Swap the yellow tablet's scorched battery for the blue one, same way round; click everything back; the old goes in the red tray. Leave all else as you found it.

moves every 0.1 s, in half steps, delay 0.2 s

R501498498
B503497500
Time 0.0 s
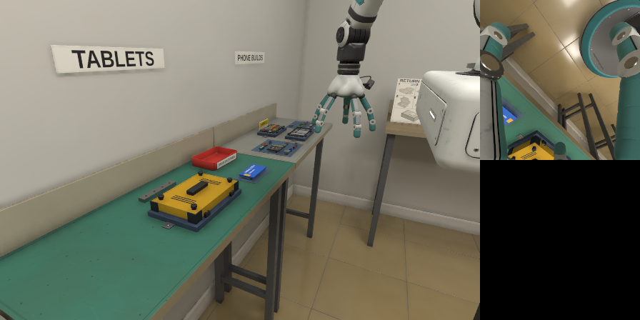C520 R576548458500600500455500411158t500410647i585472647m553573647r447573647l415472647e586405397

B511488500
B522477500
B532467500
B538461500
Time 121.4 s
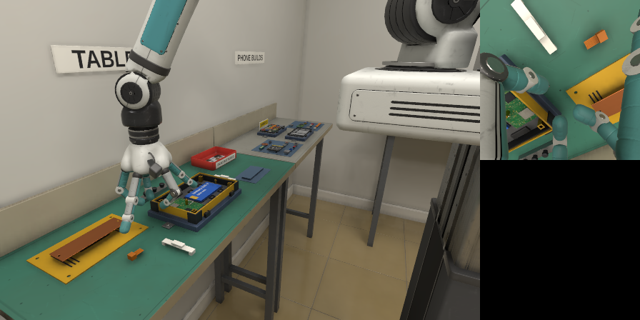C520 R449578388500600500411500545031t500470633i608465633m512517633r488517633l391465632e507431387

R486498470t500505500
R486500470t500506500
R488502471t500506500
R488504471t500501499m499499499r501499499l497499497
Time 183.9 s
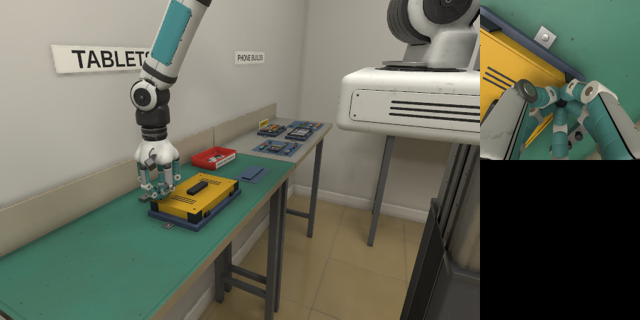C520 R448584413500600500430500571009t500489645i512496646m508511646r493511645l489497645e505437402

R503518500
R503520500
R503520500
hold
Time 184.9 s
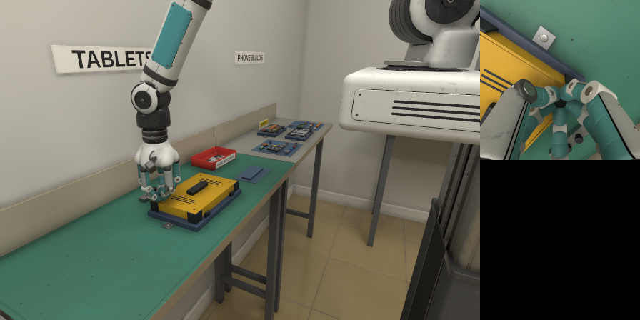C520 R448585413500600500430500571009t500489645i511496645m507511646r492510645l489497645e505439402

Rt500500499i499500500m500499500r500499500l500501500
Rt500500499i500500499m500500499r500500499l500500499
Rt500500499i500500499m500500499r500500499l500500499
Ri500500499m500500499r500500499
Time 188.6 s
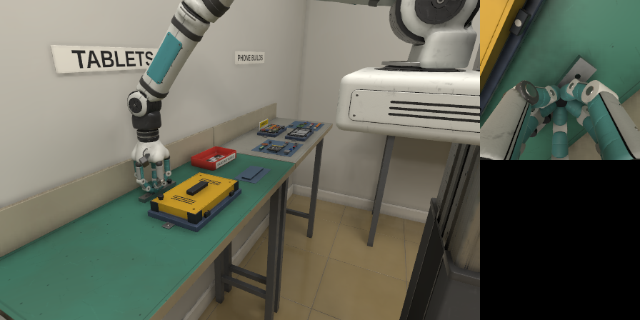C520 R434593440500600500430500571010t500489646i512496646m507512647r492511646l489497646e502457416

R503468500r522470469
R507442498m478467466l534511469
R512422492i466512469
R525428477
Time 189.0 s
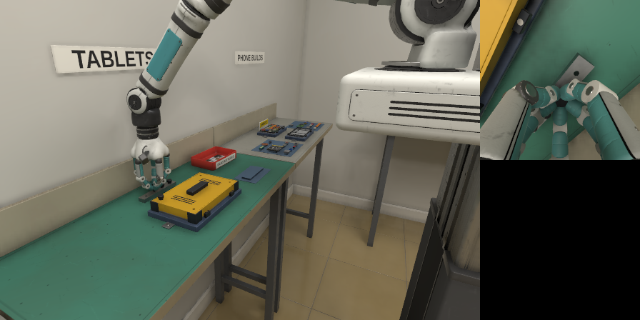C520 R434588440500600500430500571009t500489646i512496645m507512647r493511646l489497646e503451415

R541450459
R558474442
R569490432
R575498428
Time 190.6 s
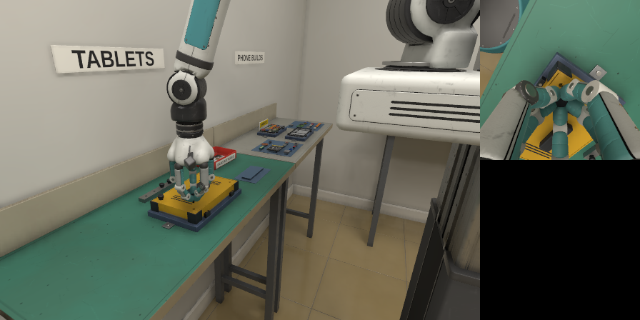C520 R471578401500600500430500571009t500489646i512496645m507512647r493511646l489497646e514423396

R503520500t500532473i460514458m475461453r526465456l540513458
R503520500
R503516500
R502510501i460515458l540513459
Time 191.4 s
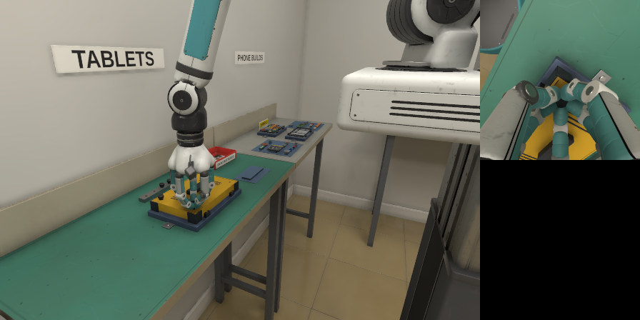C520 R471583401500600500430500571009t500489645i512496645m508511646r493511645l489497645e511427396

R503514500
R503516500
R503518500i459513457m473463454r525464457l541512457
R503524500500498500500
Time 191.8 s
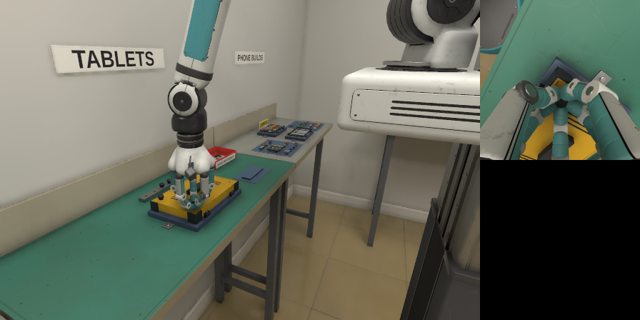C520 R471584401500600500430500571009t500489645i512496645m508511646r493511645l489497645e510427396

R503526500
hold
hold
hold
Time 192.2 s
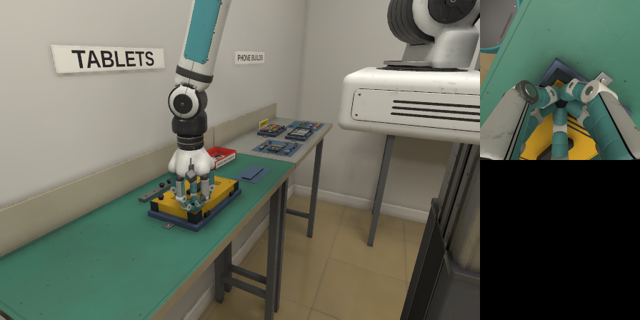C520 R471585401499600500429499570009t500489645i512496645m507511646r493510645l489497645e510428396

R503508500t500529477i462513464m476465462r524468463l538512463
R503498500t500522485i471510476m481473475r519475476l530509476
R503496500t500508495i489504493m493489493r507490493l511504493
Rt500500499i499500500m500499500r500499500l501500500
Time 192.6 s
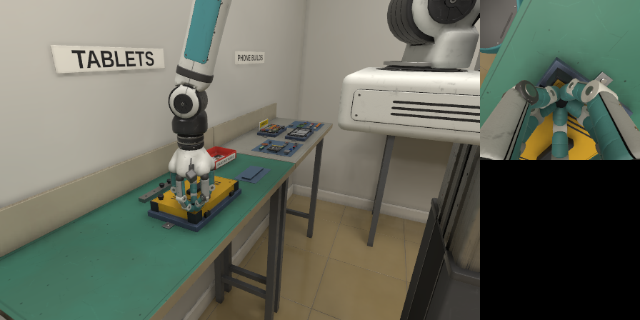C520 R471585401500600500429500570009t500489646i512496645m507512646r493510645l489497645e510428396

Rt500500499i500500499m500500499r500500499l500500499
Rt500500499i500500499m500500499r500500499l500500499
Rt500500499i500500499m500500499r500500499
Rt500498499i502499499m501501499r499501499l499499499
Rt500493500i506498500m504505500r496505500l493498500
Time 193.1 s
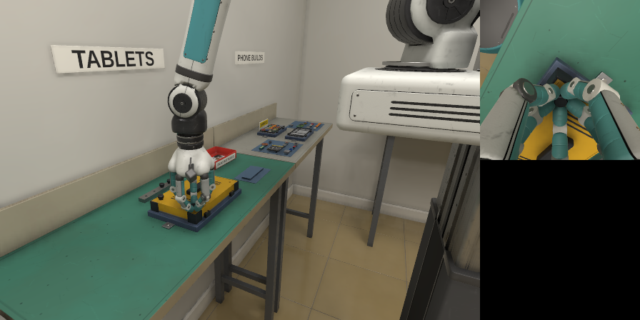C520 R471585401500600500429500570014t500486646i514495646m509514646r491513646l487496646e510428396

Rt500492501i507498501m505505500r496506500l492497500
Ri505499501m504503500
R502496501t500498501m502501500r499502501l497499501
R502486501
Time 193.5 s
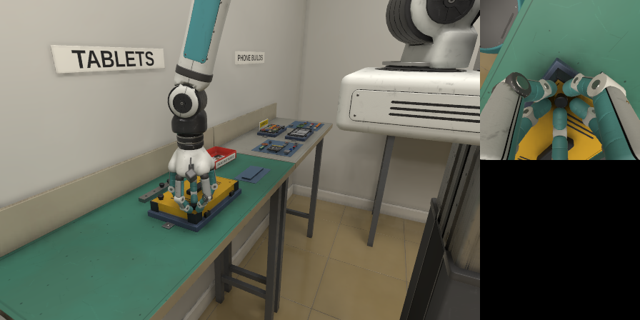C520 R471585401500600500429500570027t500479646i520493646m513518646r487518646l480494646e510428396

R502472504
R493464515
R481466531
R463478555
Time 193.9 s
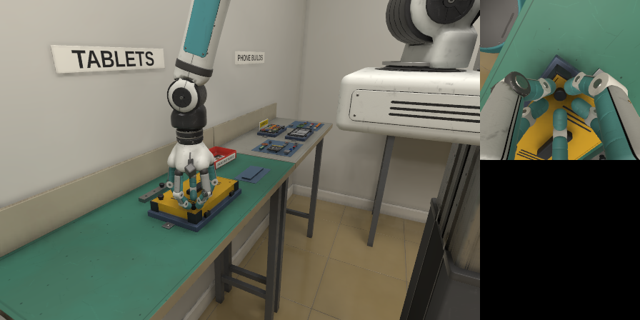C520 R471580402500600500429500570028t500478647i521493646m513518646r487518647l479493646e513424396

R449490575
R443498585
R443498585
R443498585
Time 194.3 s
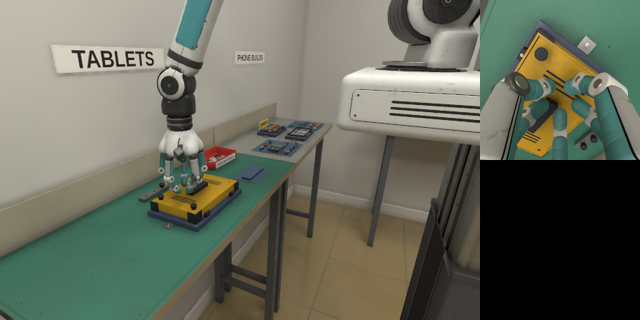C520 R460577417500600500429500570028t500478647i521493646m513518646r487518647l479493646e512427404

R443498585
R441498584
R443500582
R450514573
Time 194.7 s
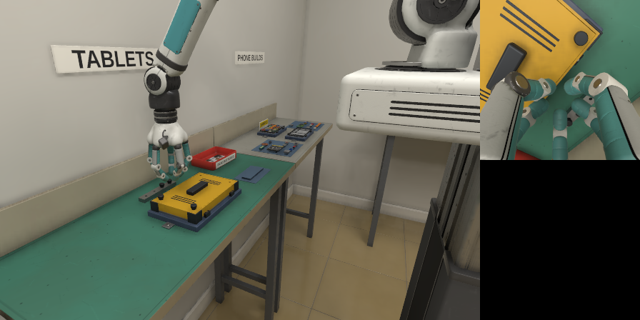C520 R446577437500600500429500570028t500478647i521493646m513518646r487518647l479493646e509436413

R462532560
R477548536
R491554516
R499546504
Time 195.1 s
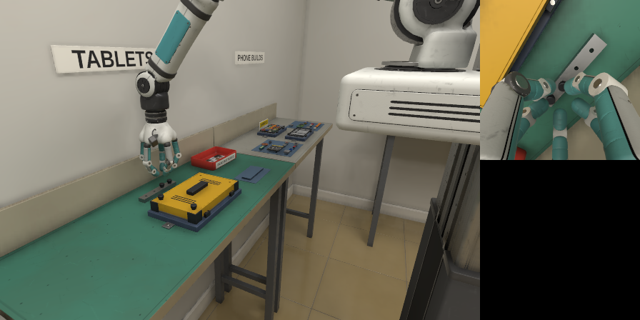C520 R438585448501600500429501570028t500478647i521493646m513518646r487518647l479493646e505449419

R502532501t500502500i499500500m499500500r501499500l501500500
R503520500t500505500i496501500m498497500r503496500l505501500
R503514500t500505500
Rt500505500i496501500m498497500r503496500l505502500
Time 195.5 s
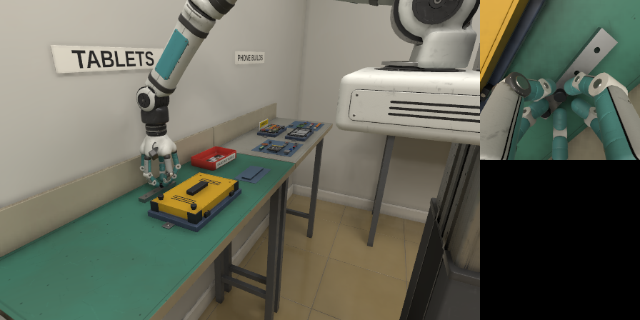C520 R438592448500600500429500570025t500480647i520494646m513517646r488517647l480493647e504455420

Rt500505500i496501500m497497500r503496500l505502500
Rt500505500i496501500m497497500r503496500l505502500
Rt500505500i496502500m497497500r503495500l505502500
Rt500500499i496502500m498496500r500499499l505502499
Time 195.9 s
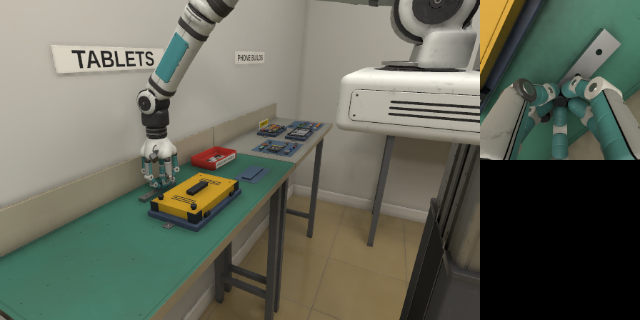C520 R438592448500600500429500570014t500487647i515495646m509514647r491513647l486496647e503456420

Rt500502499i499500500m500499500r502497499l502501499
Rt500511493i488504492m493489492r509487491l513504491
Rt500519488i477507483m486480483r516478482l524508482
Rt500524484i470510476m481475476r520473475l531510475
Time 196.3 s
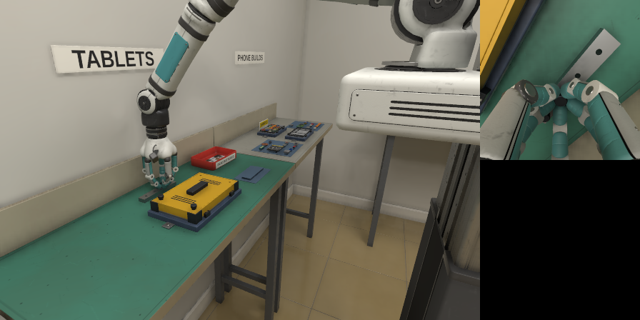C520 R438592448500600500429500570011t500488646i513496646m509512646r492511647l488496646e503456420

Ri472509477m482476477l529509476
R503496500t500520488i475508482m484479482r517477480l525508481
R502484501t500519488
R503468500t500520487i475508481m485478481r517476479l526508481
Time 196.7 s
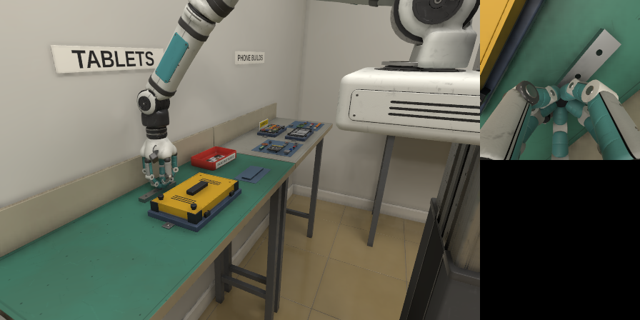C520 R438592448500600500429500570010t500489646i512496645m508512646r492511647l489497646e503456420

R507442501i475509481
R514424499
R535428499
R561448494
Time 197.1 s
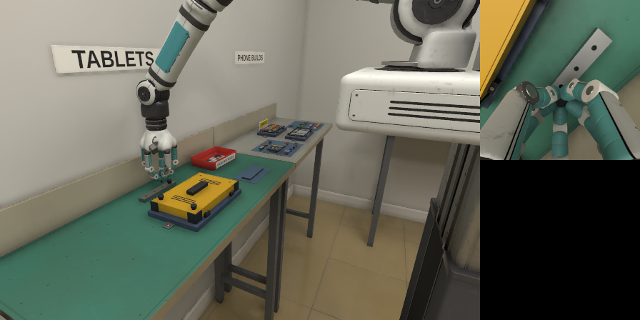C520 R439582448500600500429500570010t500489646i512496645m508512646r492511647l489496646e506447419

R583472492
R597490491t500521486i473509479m483476479r518475477l528509479
R604500489
R605500488
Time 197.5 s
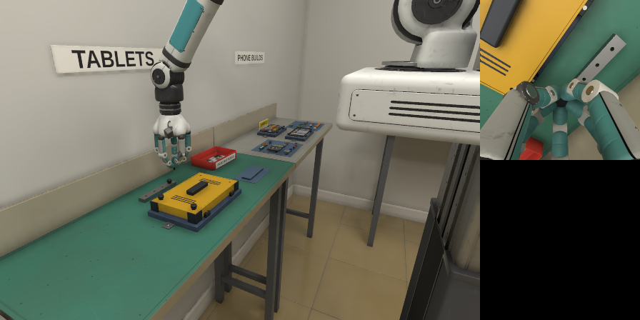C520 R458575446499600500429499570010t500489646i512496645m508512646r492511647l489496646e514432419

R607498489
R606498490
R600502488
R590506490
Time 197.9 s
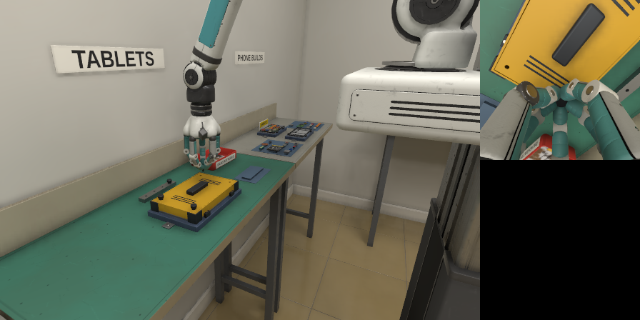C520 R477575443499600500429499570010t500489646i512496645m508512646r492511647l489496646e521423420

R563512494
R537514497
R517512499
hold
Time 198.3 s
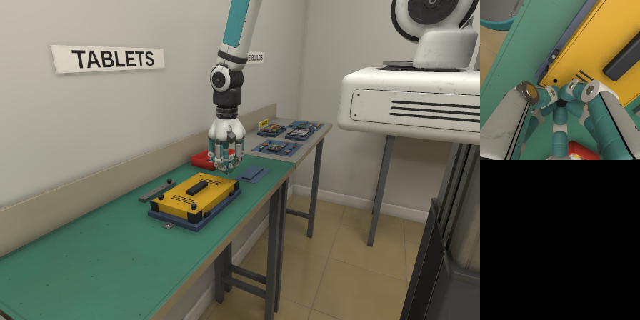C520 R492578441500600500429500570010t500489646i512496645m508512646r492511647l489496646e525420421

hold
hold
R503506500t500525482i468511473m480472473r521471470l532510472
R503514500t500526480i467511471m480471471r522470468l533511470
R503520500m479471471l534511470
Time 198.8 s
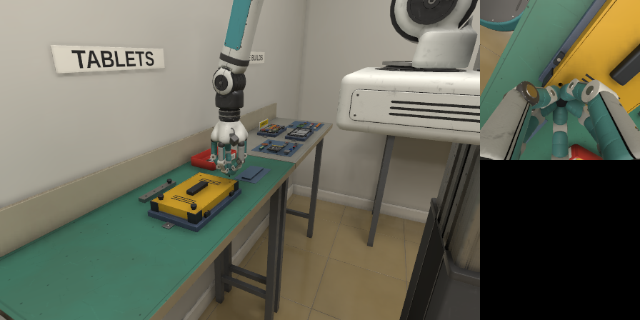C520 R492578441500600500429500570010t500489646i512496645m508512646r492511646l489496646e524421422

R503520500t500526481r522470469
R503516500l533510471
R503512500
Rt500527479i466512468m479469468r523468466l535511468
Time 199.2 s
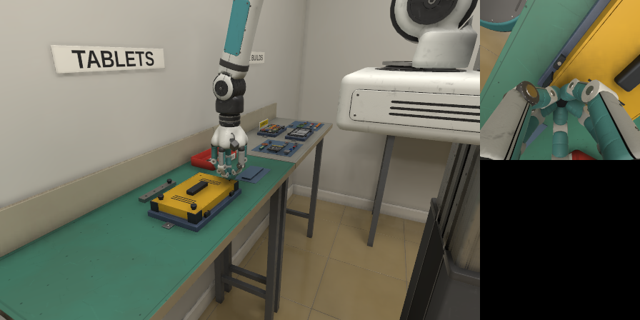C520 R492583441500600500429500570009t500489646i512496645m508512646r493511646l489497646e522424423

Rt500530476i463513463m477466463r525466460l538512463
R500504500t500533473i460514458m475464457r526463455l541513457
hold
Rt500532473
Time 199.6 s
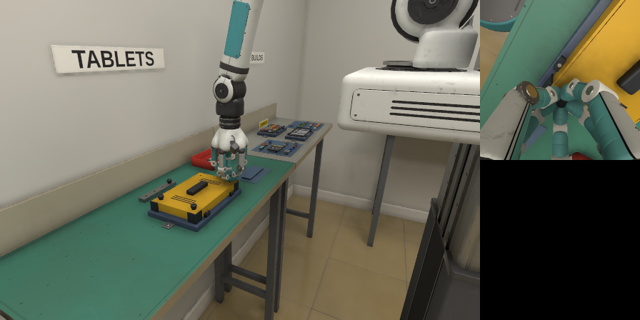C520 R492583441500600500429500570009t500490646i512496645m508512645r493511646l490497646e522425423

hold
hold
R502506501
R502512501
R500516500
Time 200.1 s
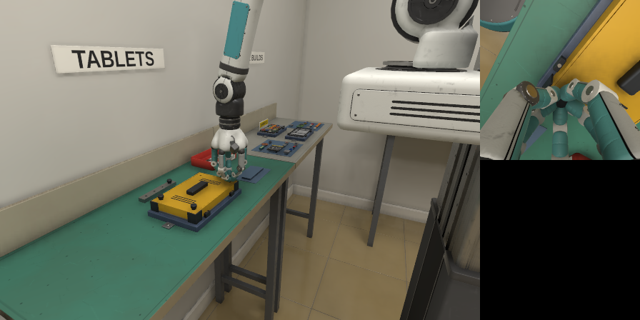C520 R492584441500600500429500570009t500490646i512496645m508512645r493511646l490497646e522425423

R500518500
R500522500t500533472i460513459m475465458l541513456
R500520500
R500520500
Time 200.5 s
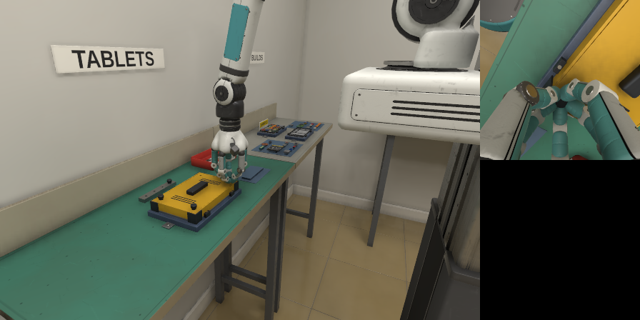C520 R492585441500600500429500570009t500490646i512496645m507512645r493510646l490497645e521426424

hold
hold
R500508500t500530476i463512464m477467464r524466462l538512462
R500498500t500523484i471510477m482474477r519473475l530510475
R502496501t500508495i489504493m493490493r507490493l512504493
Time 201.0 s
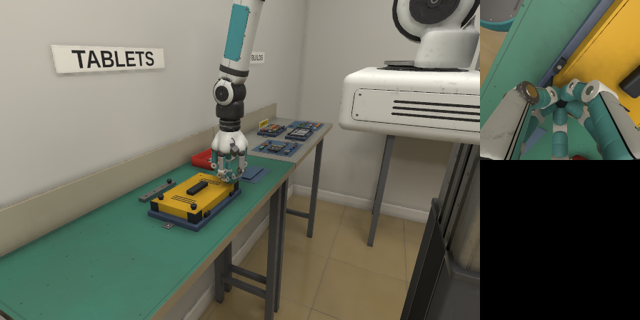C520 R492585441500600500429500570009t500490646i512496645m507512645r493510646l490497645e521426424

Rt500500499i499500500m499500500r500499500l501500500
Rt500500499i500500499m500501500r500500499l500500499
Rt500500499i500500499r500500499l500500499
Ri500500499m500500499r500500499l500500499
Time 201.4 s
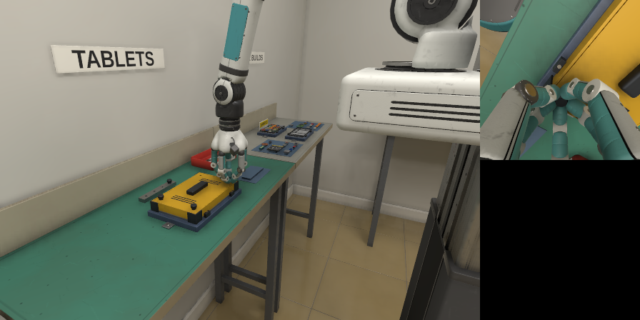C520 R492585441500600500429500570014t500486646i514495646m509514646r491512647l487496646e521426424

Rt500498499i502500499m501502499r499502499l498500499
Rt500493500i506498500m504506500r497505500l493498500
Rt500491500i509498500m505506500r496506500l491497500
Rt500494501i506498502m504504501r497504501l494498501
R503496500i502500502m502501501
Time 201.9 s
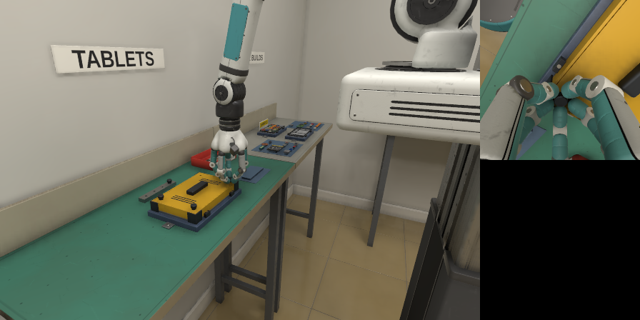C520 R492584441500600500429500570024t500480646i519493645m512518646r489516646l482494646e521426424

R501484498i499500501m500499501
R497470500
R482464506
R460468513
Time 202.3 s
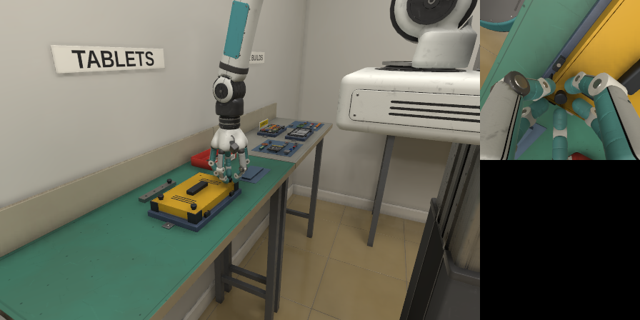C520 R491580441500600500429500570029t500478647i521493647m513519647r487518647l479493647e523423422

R429480521
R407492526
R397498528
R396498529
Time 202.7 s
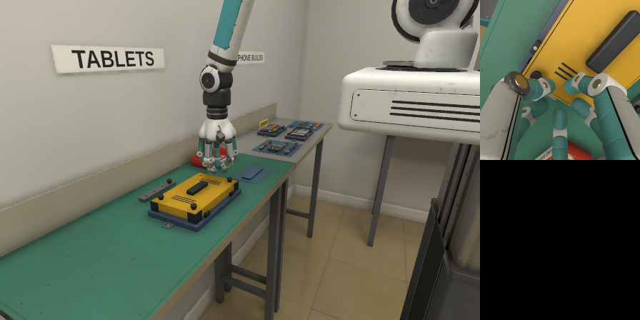C520 R477577445500600500429500570029t500478647i521493647m513518647r487518647l479493647e520425421

R397498531
R400500530
R406510527
R420524523
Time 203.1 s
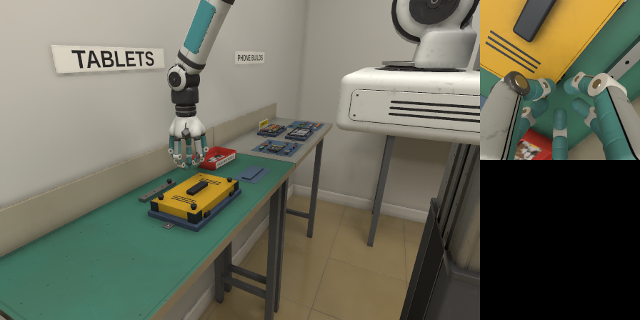C520 R452577453501600500429500570029t500478647i521493647m513518647r487518647l479493647e513436422

R449544514
R477556509
R495550503
R502536501t500502500i498501500m499498500r501498500l502501500
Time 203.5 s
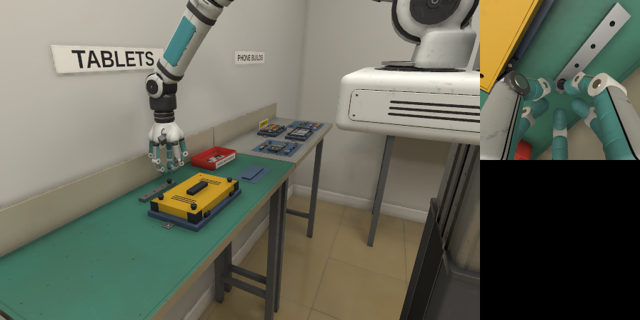C520 R442586455501600500429501570028t500478647i521493647m513518647r487518647l479493647e507451424

R503524500t500505500i495502500m497495500r503495500l505502500
R503516500t500505500i495502500
R502506501t500505500i495502500m496495500r504495500l505502500
Rt500505500i495502500m496495500r504495500l505502500
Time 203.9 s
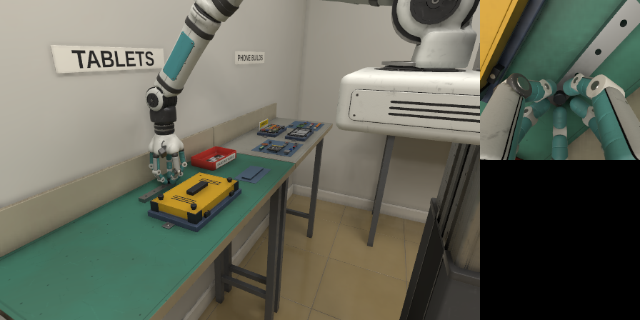C520 R442592456500600500429500570019t500483647i517494647m511514647r490514647l483495647e505456424

Rt500505500i495502500m496495500r504495500l505501500
Rt500501500i494502500m496495500r501499500l506501500
Rt500505497i492502496m495493495r505493495l507502496
Rt500514491i481506486m488483486r512483486l519506487
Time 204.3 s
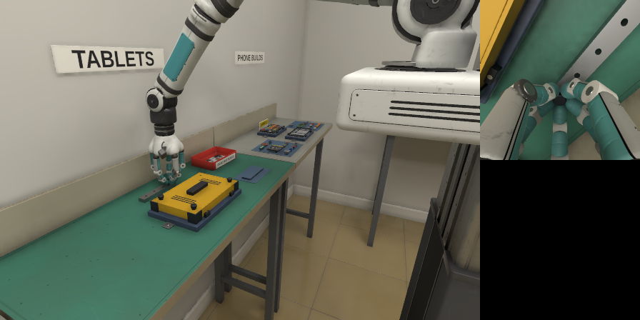C520 R442592456500600500429500570013t500485648i514496648m508512649r492512648l486496648e505456424

Rt500521485i471509476m482475475r518475476l529509476
Rt500522485i470510475m481474475r519474475l530510475
Rm482475476r518475476
Rr518475477l529509477
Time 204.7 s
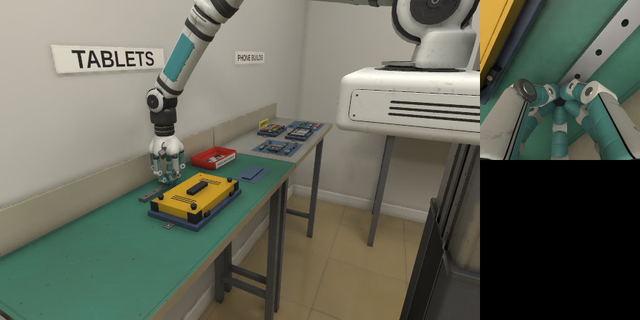C520 R442593456500600500429500570009t500487646i512496646m507510646r493510646l488496646e505456424

R503496500t500524483i467510472m480472472r520472473l532510473
R503486500t500526481i465511468m479470468r521470469l534511469
R503472500i464511468l535511469
R504448501m478470468r522470469
R510430501
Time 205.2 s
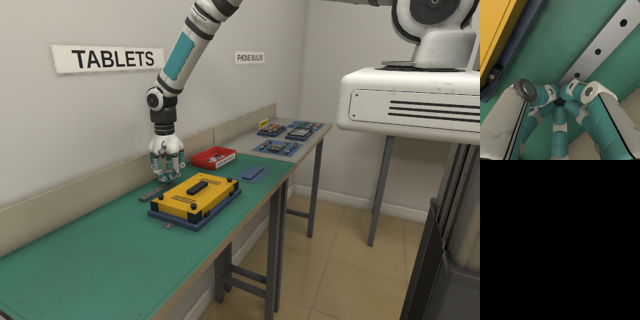C520 R442589455500600500429500570009t500487646i512496646m507510646r493510646l488496646e506453424

R526430501
R547444498
R568466495
R583486492
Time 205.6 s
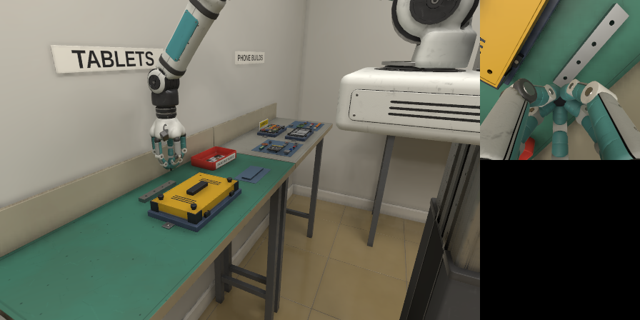C520 R449576455499600500429499570009t500487646i512496646m507510646r493510646l488496646e511440423

R587500493
R580506495
R556512496
R531514498
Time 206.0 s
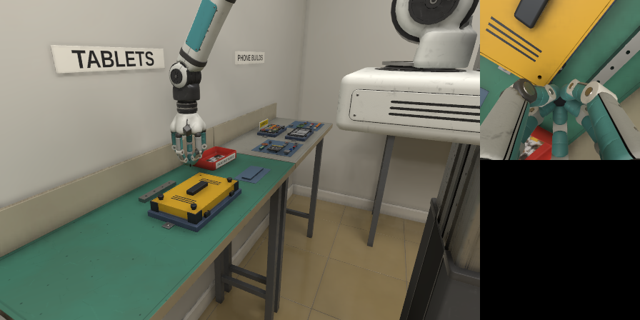C520 R464576454500600500429500570009t500487646i512496646m507510646r493510646l488496646e517431424

R513510500
hold
hold
hold
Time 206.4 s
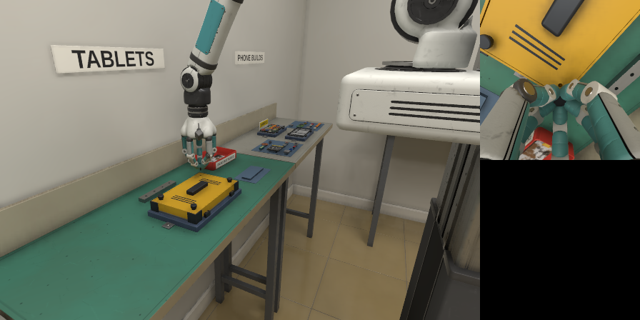C520 R468578453500600500429500570009t500487646i512496646m507510646r493510646l488496646e518431424

R502506501t500531475i459512458m476465458r524466460l540512459
R502514501t500532474i458513456m475465456r525465458l541513457
R502520501t500532473i458513455
R500520500m475464456
R503516500
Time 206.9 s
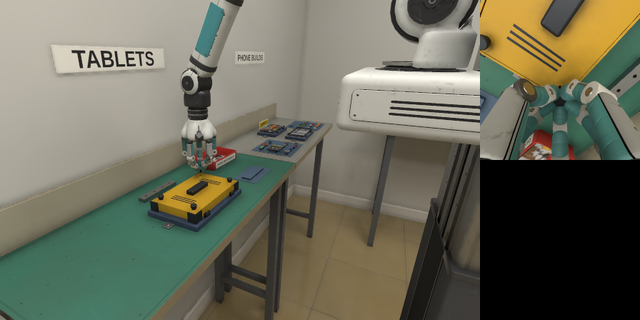C520 R468581454500600500429500570008t500487645i512496646m507510646r493510646l488497646e517433425

R503512500
hold
hold
hold
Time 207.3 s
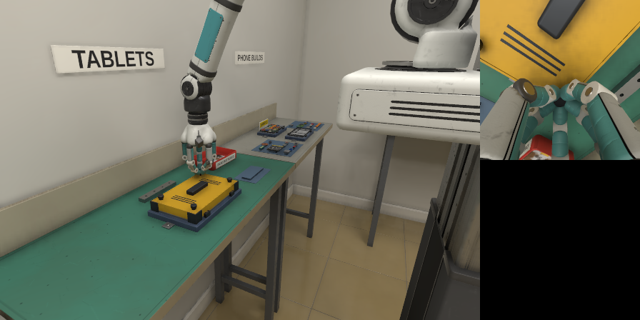C520 R468583453500600500429500570008t500487645i512497646m507510646r493510646l488497646e516435426

R503506500
R503512500
R503516500
R503518500
R503520500t500531474i458512455m475464455r525464457l541511457
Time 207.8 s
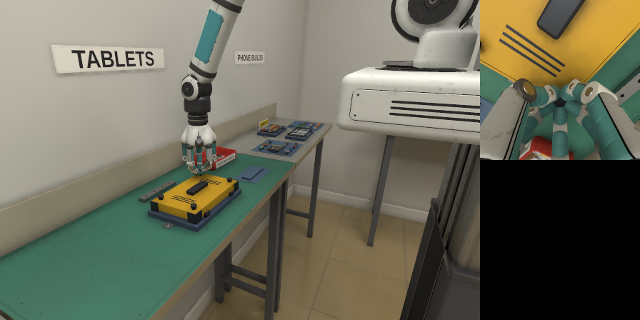C520 R468584453500600500429500570008t500488645i512497646m507510646r493510646l488497645e515436426

R503520500t500532474i459513456m474465456r526464456l541512457
hold
R504520501
hold
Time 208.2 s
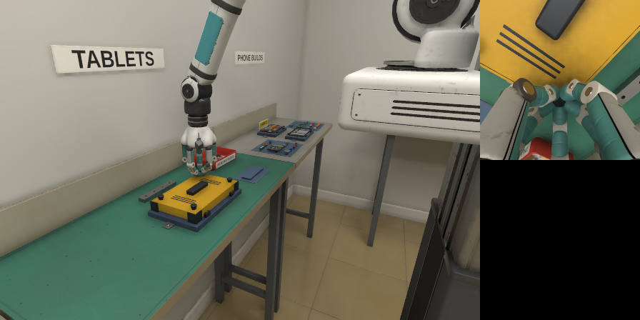C520 R468585453499600500429499570008t500487645i512496646m507509646r493510646l488497646e515436426

hold
R503508500
R503498500t500526481i466511469m479471469r521471469l534510469
R503496500t500509495i486504492m492488492r508488492l514504492
R503496500500502500500t500499500i499500500m500499500r500499500l501500500
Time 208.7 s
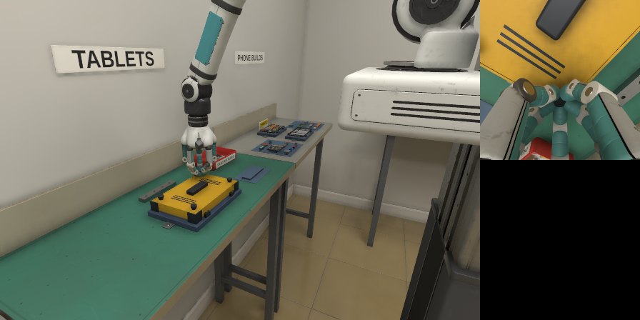C520 R468585453500600500429500570008t500487645i512496646m507509646r493510646l488497646e515436426

Ri500500499m500500499r500500499l500500499
Rt500500499i500500499m500500499r500500499l500500499
Rt500500499i500500499m500500499r500500499l500500499
Rt500498499i502500499m501501499r499501499l498500499
Rt500493500i506498499m504506499r496506499l494498499
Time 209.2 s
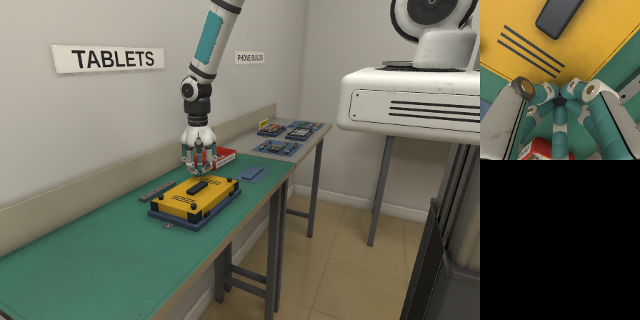C520 R468585453500600500430500571014t500484646i514495646m509511647r492512646l485496646e515436426

Rt500493501i507498500m505507500r495507500l493497500
Rt500496501i505498501m503505501r496505501l495498501
R503496500
R502486501
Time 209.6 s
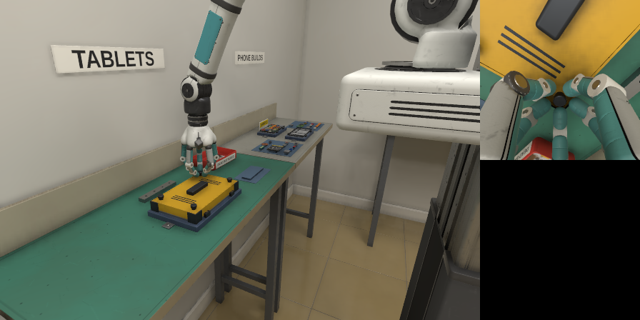C520 R468584453500600500430500571028t500478646i521493646m513517646r487518646l479494646e515436426

R503470500t500498500i503499500m502502500r498502500l498499500
R505446494t500494500i506498500m504505500r497505500l494498500
R508428481t500491500i509497500m505508500r495507500l491497500
R515424458t500489500i510497500m506509500r494509500l489496500
